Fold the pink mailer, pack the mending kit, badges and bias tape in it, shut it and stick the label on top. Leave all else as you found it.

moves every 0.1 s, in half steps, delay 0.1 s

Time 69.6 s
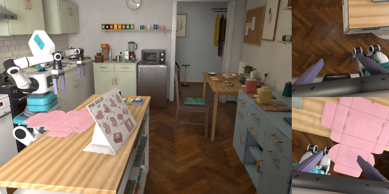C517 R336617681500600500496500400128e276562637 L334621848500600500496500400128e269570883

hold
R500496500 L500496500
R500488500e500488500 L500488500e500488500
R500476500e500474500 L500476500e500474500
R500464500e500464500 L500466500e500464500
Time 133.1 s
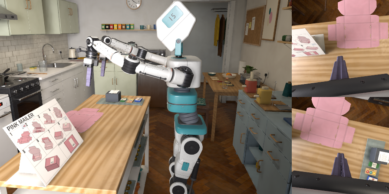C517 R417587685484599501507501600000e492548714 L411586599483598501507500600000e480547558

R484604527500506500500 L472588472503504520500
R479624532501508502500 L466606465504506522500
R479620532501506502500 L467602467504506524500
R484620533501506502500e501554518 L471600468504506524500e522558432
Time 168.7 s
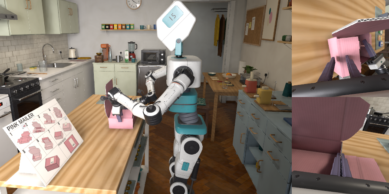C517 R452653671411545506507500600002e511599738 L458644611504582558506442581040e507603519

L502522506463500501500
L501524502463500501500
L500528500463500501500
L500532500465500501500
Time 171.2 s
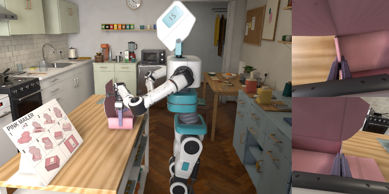C517 R452653670411545507508500600002e510599737 L458656610500600500508500600009e489600542

L499544498
L499548498
L499550498499500498504
L501546498
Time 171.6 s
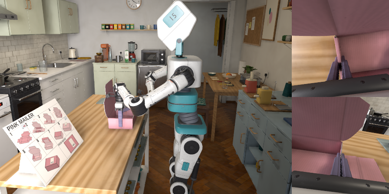C517 R452653670411545507508500600002e510599737 L458658610499600500508500600009e490601542

L501536498
L504526499
L504516499
L504514499
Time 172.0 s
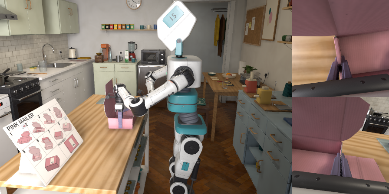C517 R452653670411545507508500600002e510600737 L458659610498600500508500600009e490601542

hold
hold
R498506501499500498538
hold
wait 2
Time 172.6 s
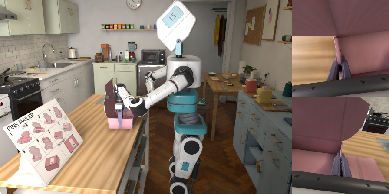C517 R452653670411545507508500600008e511600737 L458659610498600500508500600009e490601542

hold
hold
R505476503499500490500 L504512499
R517434508498500469500e493440531 L504506499
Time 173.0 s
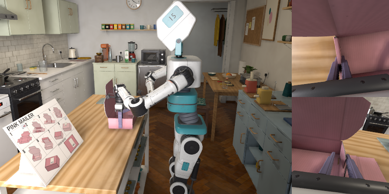C517 R453652671413548507508500600040e511598738 L458659610498600500508500600009e490601542

R524420527491494457500e517398564 L504504499
R531436554477488452500e577382606 L504502499
R530458569466486455500e631400615 Le496494501
R526478568462484464500
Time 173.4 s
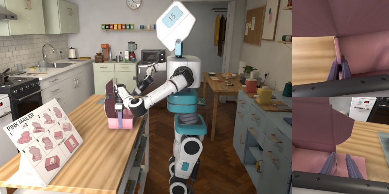C517 R458639679431572495503510599040e517581752 L458659610499600500508500600009e490601542

R518490568464484472500
R513498565465486476500
R511500557465486476500
R510504553467488477500
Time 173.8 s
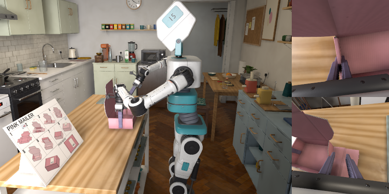C517 R462637694450580467497536593040e547570766 L458659610499600500508500600009e489600542

R509504551467488477500
R513510550466484474500
R513512550461482471500
R511510551459482471500 L499504498501500498500
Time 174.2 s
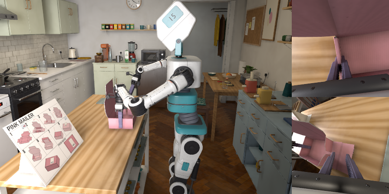C517 R464638706469576442497560580040e555570768 L458659610499600500508500600009e489600542

R509508551459484471500 L499504498507500496500
R509508551462484473500 L499504498512500497500
R506514531473488482500 L499504498522500496500
R501522502490496492500 L499502498530500494500
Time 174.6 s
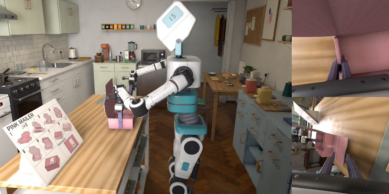C517 R466640717492559419503581559040e544574765 L458659610499600507508493599009e491601539

R497530464 L501502496533500493500
R495536433 L501504496532498496500
R494536413 L501504496524498496500
R492534405 L499502498515500496500
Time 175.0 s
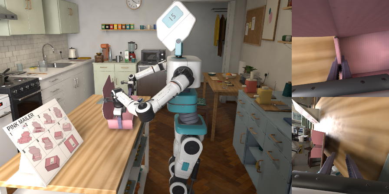C517 R466647707494557418504582557040e539578764 L458659609501595531508469595009e499603528

R492530407 L500502500503500497500
R494524413 L500502500496498499500
R494516437 L501502502485498500500
R497508466 L501502502475500500500
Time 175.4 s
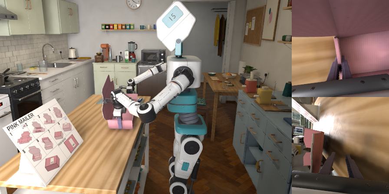C517 R464653687494557418504582557040e534582761 L458659609501595532507468594009e501603526

R498502484 L501504504469500500500
R497498490 L501504504469500500500
R498486486 L501504502471500499500
R499472480 L500504500469500502500
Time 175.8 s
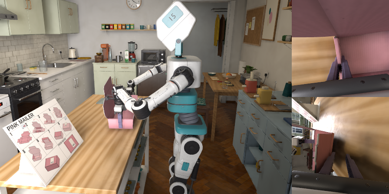C517 R464653683494558419505582558039e533582760 L458659610501599512508488599011e493602536

R497460474 L502504499474500503504
R498454469 L502506501480500501504
R499452457 L503506503482500501504
R498456445 L506508507481500499504
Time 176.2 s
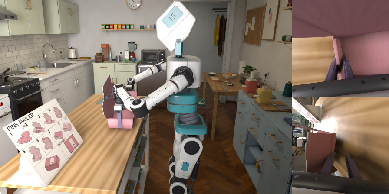C517 R464646681493558419505581558038e534580761 L458659608500600507508493599019e492601537

R498470436508496498500 L505506513484500500504
R500484430522496498500e454468483 L507502519485500500504
R504498429532496498500 L507498527487502499504
R504508437536496497500 L508498529487502499504
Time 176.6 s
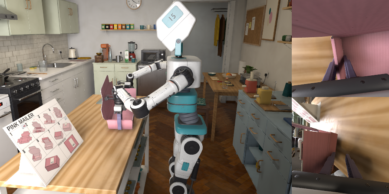C517 R463643671494571429506571570038e527574759 L458659608500600503507497600023e491601539

R500510467538498496500 L500500516492502502504
R504512466536498497500
R503514464534498497500 L505498526499502498500
R503516464532498498500 L506498530499502498504
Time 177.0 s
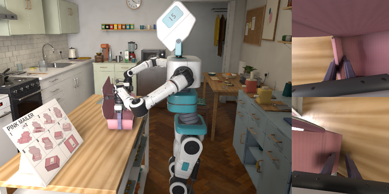C517 R463646671496589454508546589036e517566753 L458659606499600500507500600021e491601539

R501516463531496498500
R500516461529496499500 L507500533502502499504
R500518459527498499500e439476431
R499520457522498498500e445482432 L507502533499502498504
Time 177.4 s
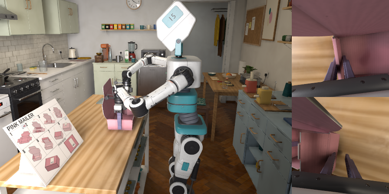C517 R463651671499599483509517598036e504559740 L458659606500600500507500600019e491600538

R498522459518496499500e451490432
R498524459516496500500 L508502537502500499504
R498520461510498499500
R498524461500498500500 L506502540504502499504
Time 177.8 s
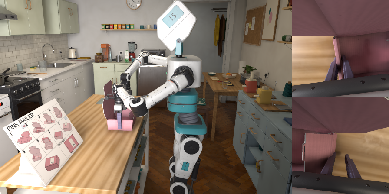C517 R463653671500600502509498600034e497556729 L458659605500600498507502600016e491600539

hold
L505502542504502499504
hold
hold
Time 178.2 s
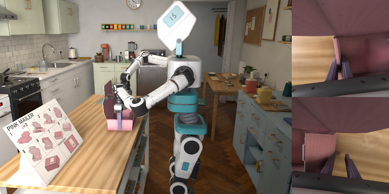C517 R463653671500600502508498600034e497556729 L458659605500600498507502600014e491600539

L505502542504502499504
hold
hold
hold
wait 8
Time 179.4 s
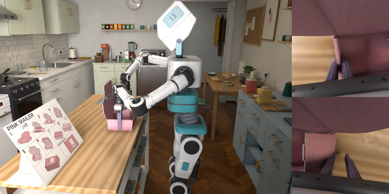C517 R463653671500600502508498600035e497556729 L458659604500600498507502600013e491600539

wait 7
R502518483 L505502542504502499490
R504512507494498502500
R506506530486498502500
R504500540476498502500 L505502534502500499495
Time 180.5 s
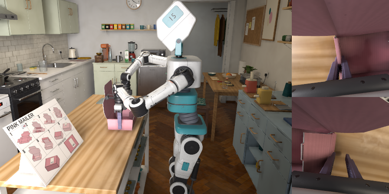C517 R463654675500600496508504600039e501557736 L458659607500600499508501600009e490600540

R503496545469500502500
R503496545468500502500
R503500536466500503500
R503502528464500503500
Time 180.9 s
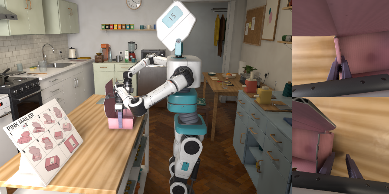C517 R464653684498596471507529596040e517563753 L458659610500600500507500600009e490601542

R501502520464500503500e558526539
R502504514463500501500
R501504510463500501500
R500502506464500503500
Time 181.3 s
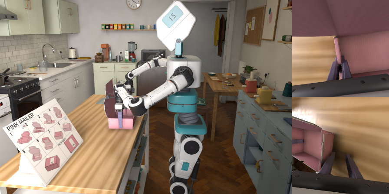C517 R465653688497584445507555583040e528570759 L458659610500600500507500600009e490601542

R498502501464500503500
R499502496464500503500
R500500492464500503500
R499498490466500503500
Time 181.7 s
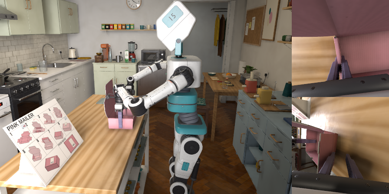C517 R464653687495565424505576565040e532578761 L458659610500600500507500600009e490601542

R498498494478500504500
hold
hold
hold
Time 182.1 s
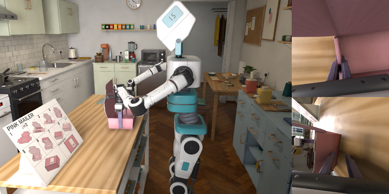C517 R464653686494557418504582557040e533581761 L458659610500600500507500600009e490601542

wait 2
R501502498
R501504498
R502504499499500498500
hold
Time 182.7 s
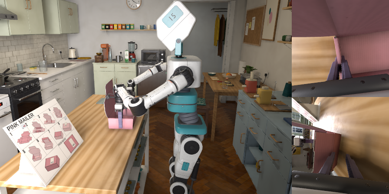C517 R464653686494558418504582557040e533581761 L458659610500600500507500600009e490601542

hold
R499498488
R498496478
R498486476
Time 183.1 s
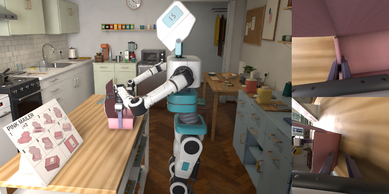C517 R464653684494557418504582557040e532581760 L458659610500600500507500600009e490601542

R498478476
R496466478e499482502
R496460478e494478502 L500502500500500500500
R497460472
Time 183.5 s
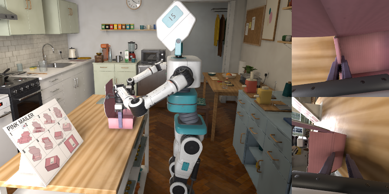C517 R464648679494558419505582558040e532579761 L458659610500600503508497600009e490601541

R499468465500500500500
R498482468508500500500
R497494474515500500500
R498500486510500499500
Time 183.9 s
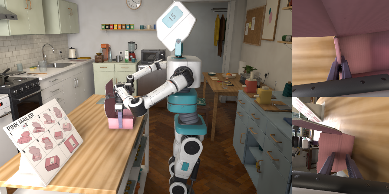C517 R463642672494563422505578562040e529574760 L458659610500600500507500600009e490601542

hold
hold
hold
R499498490506500498500
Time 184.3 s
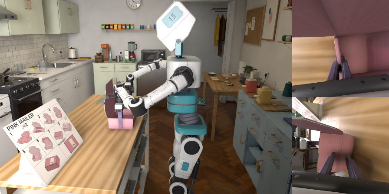C517 R463642672494564423505577564040e529574760 L458659610500600500507500600009e490601542

R500498484514498498500
R501504479524498498500
R500512477534500497500
R499516480538500496500
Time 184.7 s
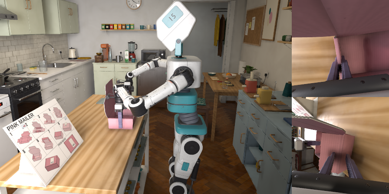C517 R463643669495577436506564576040e522568757 L458659609500600500508500600009e490601542

R498516486536500497500e449454464
R500512494522500498500e469468475
R499508498
hold
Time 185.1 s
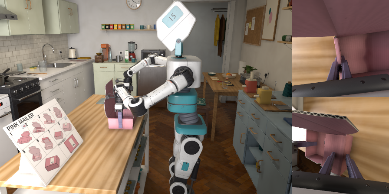C517 R463644667495586450507551586040e516562752 L458659609500600499508501600009e490601542

hold
hold
R502516499516500498500
R501524498532500496500
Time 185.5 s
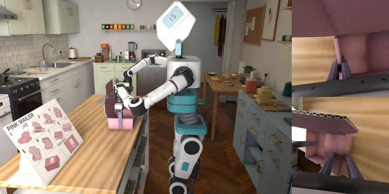C517 R463645667496588453507547588040e514560750 L458659609500600499507501600009e490601542

R501526496538498496500
R501528498538500496500
R500530500536500497500
R501534502534500497500e450480426
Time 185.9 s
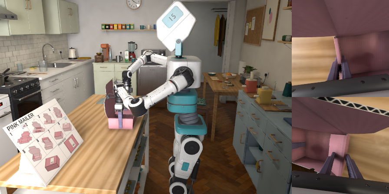C517 R463650666498598479507521597041e503554737 L458659609500600500507500600009e490601542

R501538502534500497500e454484425
R499534502531500498500e462494431
R501522502518500497500e476502455
hold
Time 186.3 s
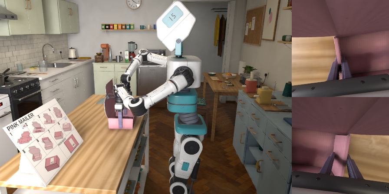C517 R463656665499600498507502600040e496552725 L458659610500600500507500600009e490601542

R501504504502500499500
hold
R500502500500500500460
R499502504
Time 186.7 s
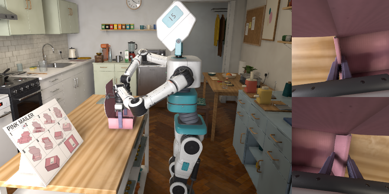C517 R463656666500600500508500600040e495552723 L458659610500600500508500600009e490601542

R500502508
R501502512
R502500514
R501500510
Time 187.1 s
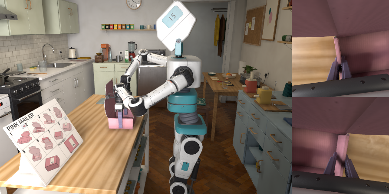C517 R463656668500600499508501600023e495552725 L458659610500600500508500600009e490601542

R501502510
hold
hold
hold
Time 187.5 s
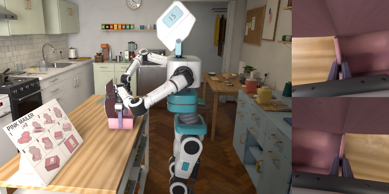C517 R463656669500600500508500600008e496552726 L458659610500600500508500600009e490601542

R500516500500500500497
R500528500
R500536500
R500546500
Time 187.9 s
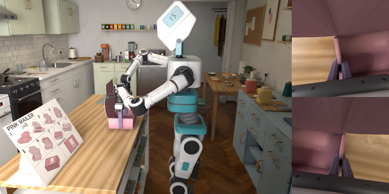C517 R463656669500600500507500600008e496552726 L458659610500600500507500600009e490601542

R500552500500500500504
R500552500
hold
R502536501499502496504e497528503
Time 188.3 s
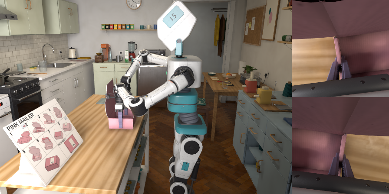C517 R463659669498600500507500600010e495554725 L459659609500600500507500600009e490601542

R504524501e497526503
R502516501e499518504
R502514501e502512506
hold
